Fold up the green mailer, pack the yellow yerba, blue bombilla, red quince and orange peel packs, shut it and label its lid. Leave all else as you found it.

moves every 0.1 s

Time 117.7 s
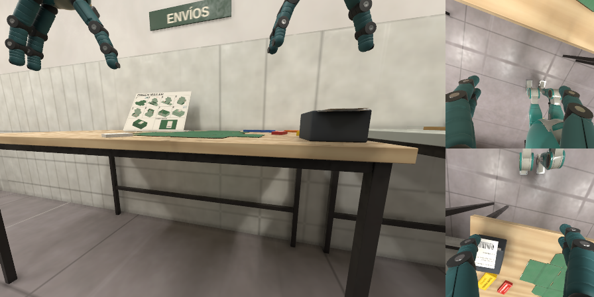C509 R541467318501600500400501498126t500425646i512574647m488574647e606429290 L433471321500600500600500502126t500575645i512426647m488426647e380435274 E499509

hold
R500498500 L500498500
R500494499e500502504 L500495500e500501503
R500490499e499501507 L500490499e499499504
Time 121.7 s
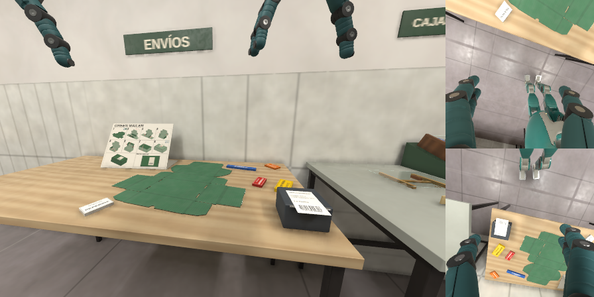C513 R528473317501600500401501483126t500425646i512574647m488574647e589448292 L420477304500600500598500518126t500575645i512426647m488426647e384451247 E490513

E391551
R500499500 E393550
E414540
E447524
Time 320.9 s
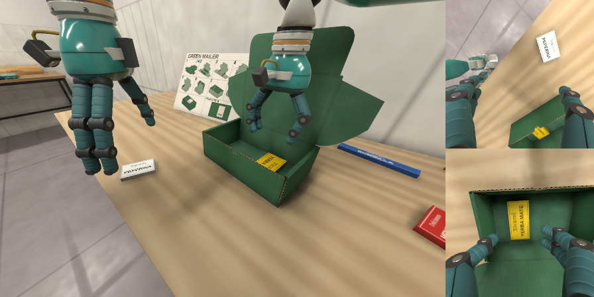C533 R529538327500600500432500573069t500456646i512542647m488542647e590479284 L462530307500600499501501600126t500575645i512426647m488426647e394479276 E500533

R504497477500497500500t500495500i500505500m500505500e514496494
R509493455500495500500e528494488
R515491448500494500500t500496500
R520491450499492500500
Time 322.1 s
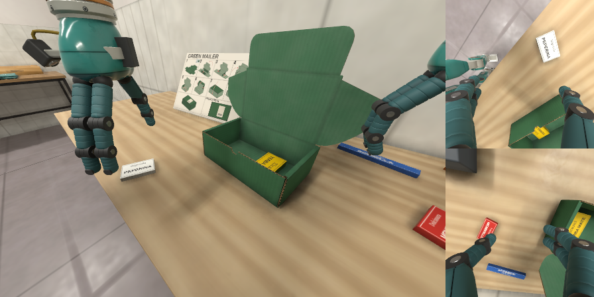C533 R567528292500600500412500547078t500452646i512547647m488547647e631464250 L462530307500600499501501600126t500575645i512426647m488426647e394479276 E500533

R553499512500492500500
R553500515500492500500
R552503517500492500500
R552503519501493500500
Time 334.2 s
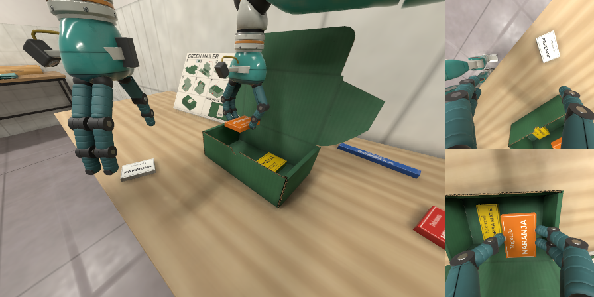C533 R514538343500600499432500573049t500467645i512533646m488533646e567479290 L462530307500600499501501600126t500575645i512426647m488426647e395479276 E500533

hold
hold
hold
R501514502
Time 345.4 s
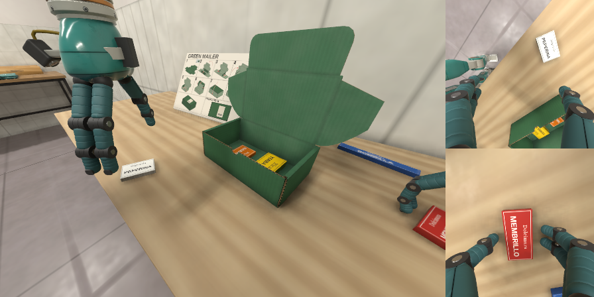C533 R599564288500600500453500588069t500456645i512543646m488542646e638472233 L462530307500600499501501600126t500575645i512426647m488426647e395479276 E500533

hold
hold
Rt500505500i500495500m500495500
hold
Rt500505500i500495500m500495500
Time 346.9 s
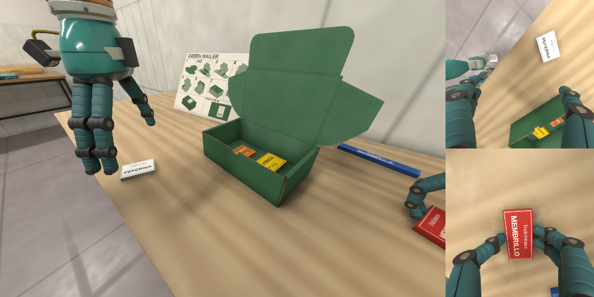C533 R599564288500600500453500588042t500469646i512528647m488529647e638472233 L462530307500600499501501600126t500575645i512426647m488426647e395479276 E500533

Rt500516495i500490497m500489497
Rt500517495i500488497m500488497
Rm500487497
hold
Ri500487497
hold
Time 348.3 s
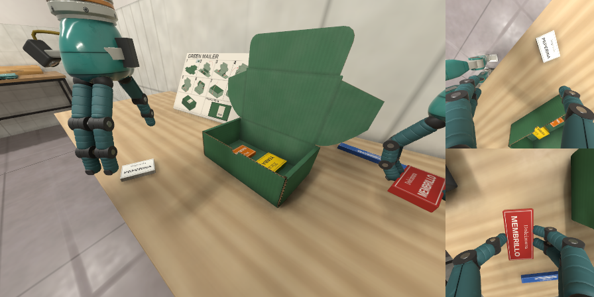C533 R575541293501600500445500584039t500471645i512528646m488528646e633472244 L462530307500600499501501600126t500575645i512426647m488426647e394479276 E500533

R452490523500496500500
R453492526500497500500
R454494529500497500500
R455496531500496501500
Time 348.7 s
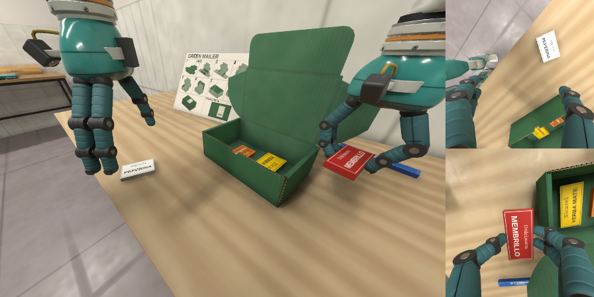C533 R554538305501600500441500581039t500471645i512528646m488528646e619480264 L462530307500600499501501600126t500575645i512426647m488426647e395479276 E500533

R456498532500496501500
R458498534500496500500
R459498535501497500500
R460499537501497500500
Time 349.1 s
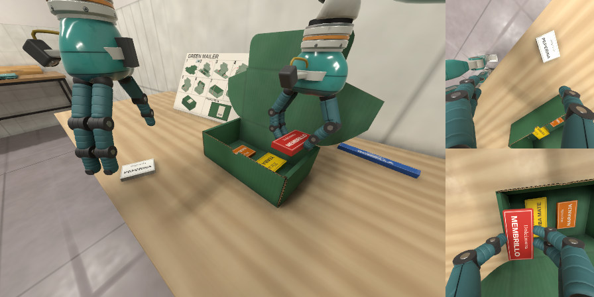C533 R538537318500600499437501578039t500471645i512528646m488528646e601483278 L462530307500600499501501600126t500575645i512426647m488426647e395479276 E500533

R462500538501497500500
R463500539501497501500
R464501540501496501500
R465500541501496500500
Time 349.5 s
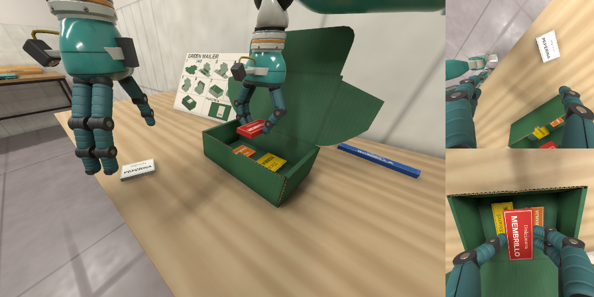C533 R520538337500600499433501574039t500471645i512528646m488528646e579482288 L462530307500600499501501600126t500575645i512426647m488426647e395479276 E500533

R473500533
R488500516
hold
hold
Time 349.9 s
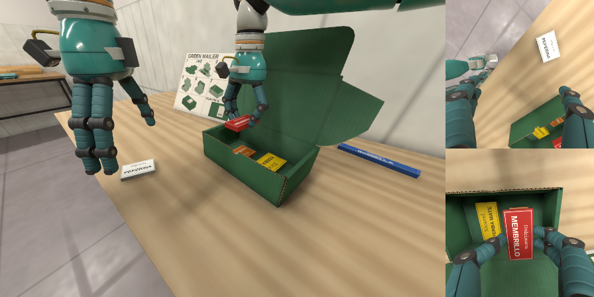C533 R515538344500600500432501573039t500471645i512528646m488528646e566480290 L462530307500600499501501600126t500575645i512426647m488426647e394479276 E500533

hold
hold
R500518503e498505499
R501536504e494514497
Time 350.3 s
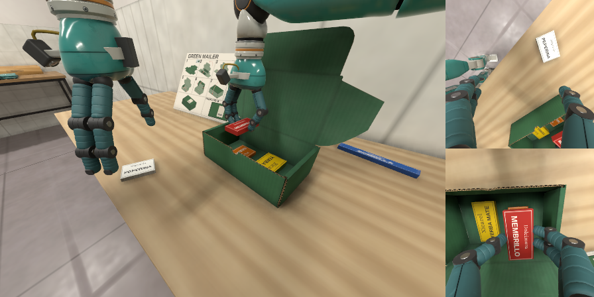C533 R515543344500600500432500573039t500471645i512528646m488528646e566481290 L462530307500600499501501600126t500575645i512426647m488426647e395479276 E500533

R501544502e493520496
R500540501501499501500
R500525500
hold
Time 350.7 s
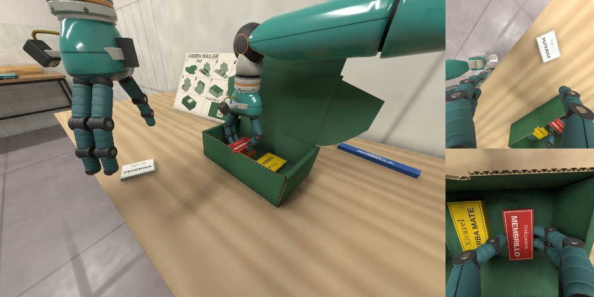C533 R515557345500600500431499573039t500471645i512528646m488528646e563489288 L462530307500600499501501600126t500575645i512426647m488426647e394479276 E500533

hold
R500500500
R500501500
R500502500
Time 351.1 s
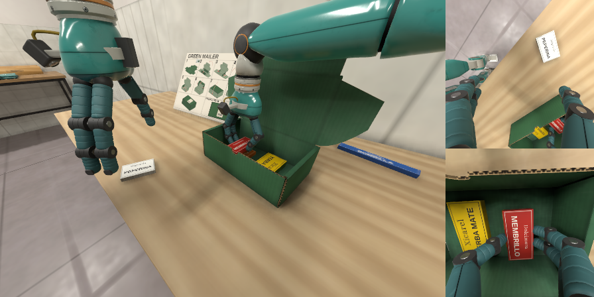C533 R515557345500600501431499573039t500471645i512528646m488528646e563489288 L462530307500600499501501600126t500575645i512426647m488426647e395479276 E500533

R500504500
R500505500
R500505500
R500505500499501500500
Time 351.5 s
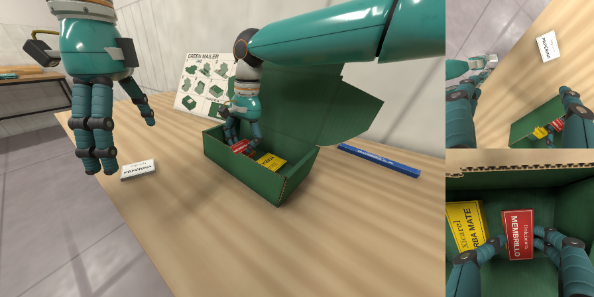C533 R515559345500600500432499573039t500471645i512528646m488528646e563490288 L462530307500600499501501600126t500575645i512426647m488426647e395479276 E500533

R500505500
R500505500
R500505500
R500505500
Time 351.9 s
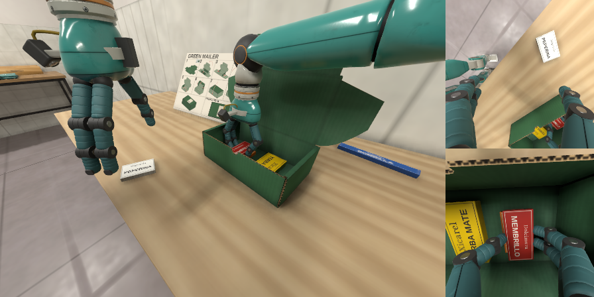C533 R515561345500600500432500573039t500471645i512528646m488528646e562491288 L462530307500600499501501600126t500575645i512426647m488426647e395479276 E500533

R500500500
hold
hold
hold
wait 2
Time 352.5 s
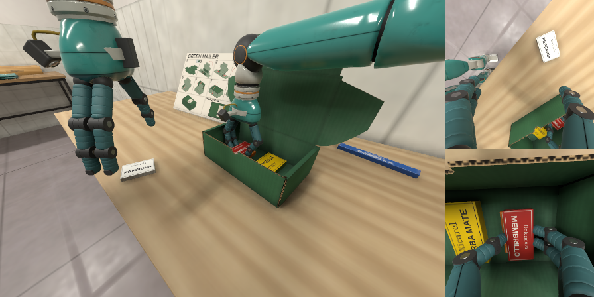C533 R515561345500600500432500573039t500471645i512528646m488528646e562491288 L462530307500600499501501600126t500575645i512426647m488426647e395479276 E500533

R500499500500500499500
hold
hold
hold
Rt500508499i500494499m500494499
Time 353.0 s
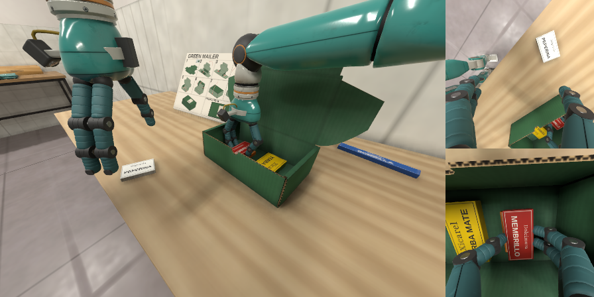C533 R515561345500600500432500573039t500471645i512528646m488528646e561491288 L462530307500600499501501600126t500575645i512426647m488426647e395479276 E500533

Rt500499500i500499500m500499500
Rt500499500i500501500m500501500
Rt500498500i500503500m500503500
Rt500497500i500504500m500504500
Rt500495500i500506500m500506500
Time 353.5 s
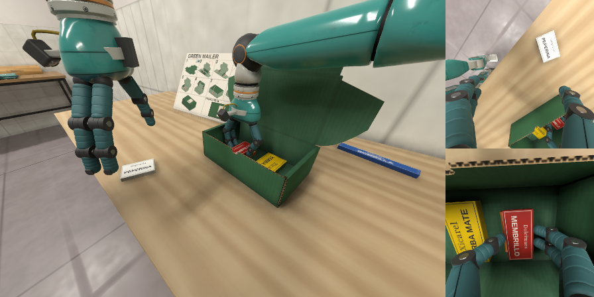C533 R515561345500600500432500573046t500468645i512531646m488531646e561491288 L462530307500600499501501600126t500575645i512426647m488426647e394479276 E500533

hold
Rt500497500
Ri500502500
Rt500499500
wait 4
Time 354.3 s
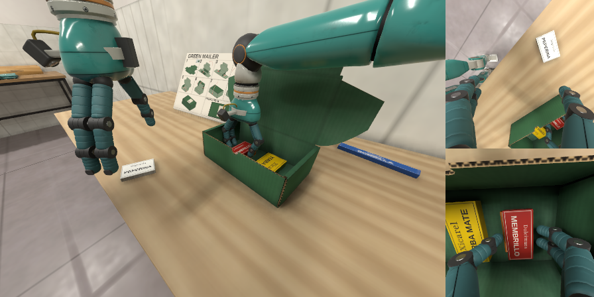C533 R515561345500600500432500573055t500463645i512536646m488535646e561491288 L462530307500600499501501600126t500575645i512426647m488426647e395479276 E500533

R500489500
R500468500
R500453500
R500449499
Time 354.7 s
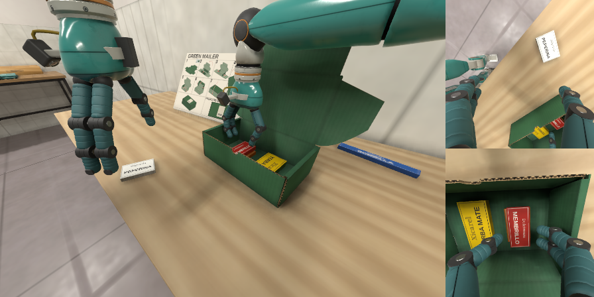C533 R515549345500600500432500573055t500463645i512536646m488535646e564485289 L462530307500600499501501600126t500575645i512426647m488426647e394479276 E500533

R500461499
R500481500
hold
hold
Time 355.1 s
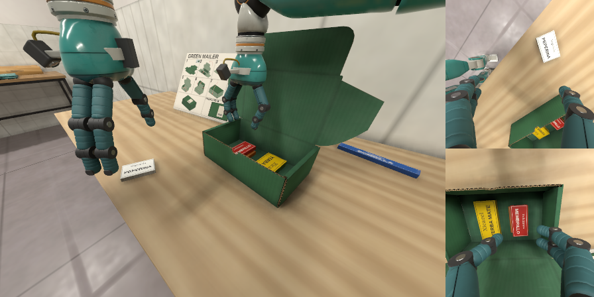C533 R515538345500600500432500574055t500463645i512536646m488535646e566481290 L462530307500600499501501600126t500575645i512426647m488426647e395479276 E500533

hold
R511498482500495500500t500502500i500499500m500499500
R523497463500490500500t500507500i500495500m500495500e550503492
R531496456500488500500t500502500i500498500m500498500
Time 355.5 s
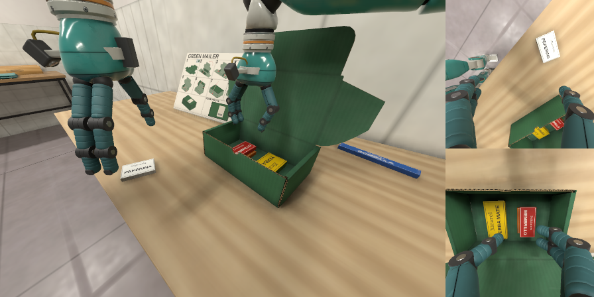C533 R520538337500600500427500568052t500465645i512535646m488534646e576481288 L462530307500600499501501600126t500575645i512426647m488426647e395479276 E500533

R532495456499487500500t500499500
R533495458499487500500i500501500m500501500
R534495460499487500500
R537495462499486500500
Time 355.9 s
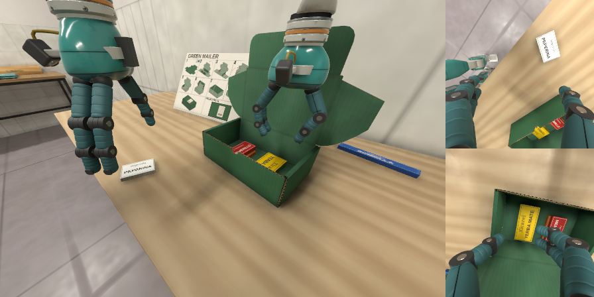C533 R534535319500600501415500553051t500465645i512534646m488533646e598481281 L462530307500600499501501600126t500575645i512426647m488426647e395479276 E500533

R539494465499485500500
R542494469499484500500
R544495473499483500500
R547496477499482500500
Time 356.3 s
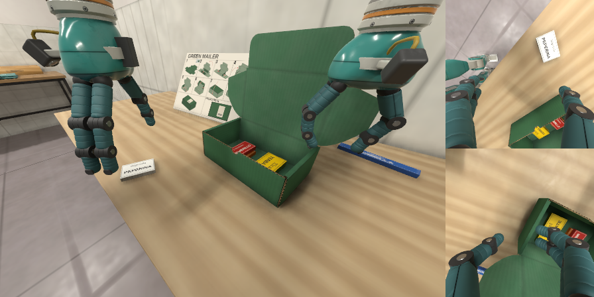C533 R552533305500600500405500531051t500465645i512534646m488533646e616478268 L462530307500600499501501600126t500575645i512426647m488426647e394479276 E500533

R549496483500482500500
R550497491500481500500e530479463
R551499498500480500500
R551501506500479500500
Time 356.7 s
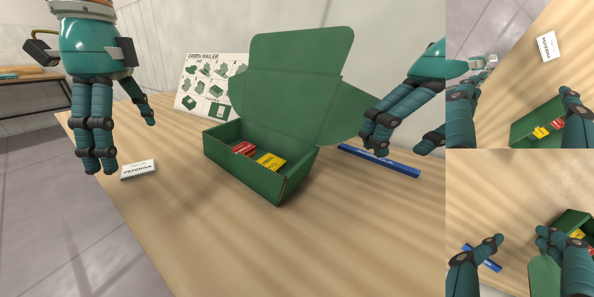C533 R574531300500600501400500503052t500465645i512534646m488533646e630470251 L462530307500600499501501600126t500575645i512426647m488426647e394479276 E500533

R549503512500479500500
R546506521500479499500
R542509528500480499500
R538512533500481500500
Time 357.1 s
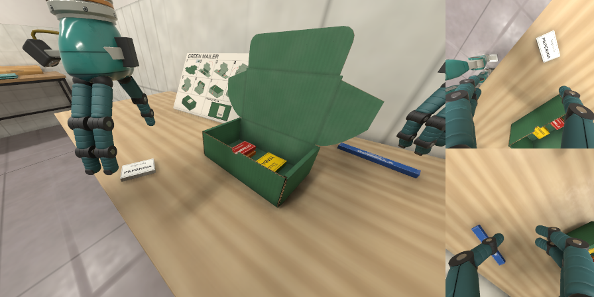C533 R594534309500600500404500472052t500465645i512534646m488533646e633468246 L462530307500600499501501600126t500575645i512426647m488426647e394479276 E500533

R533514537501482500500
R528516540501483499500
R524518542501484499500
R520519544501485499500
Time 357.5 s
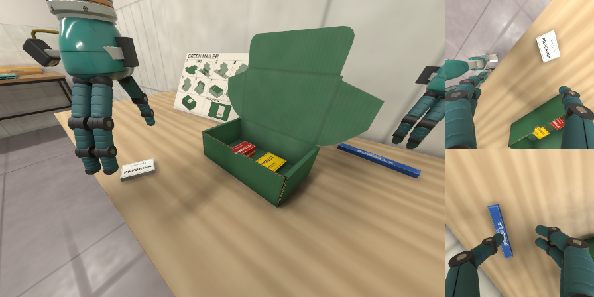C533 R607541325499600499414499449052t500465645i512534646m488533646e627475255 L462530307500600499501501600126t500575645i512426647m488426647e394479276 E500533

R517521544501486499500
R512528536501489499500
R507531526501492499500
R503521514
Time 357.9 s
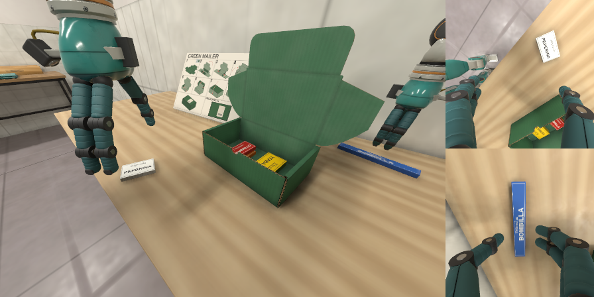C533 R613550339499600499423499436052t500465645i512534646m488533646e615483267 L462530307500600499501501600126t500575645i512426647m488426647e395479276 E500533

hold
hold
hold
R503504490500503500500
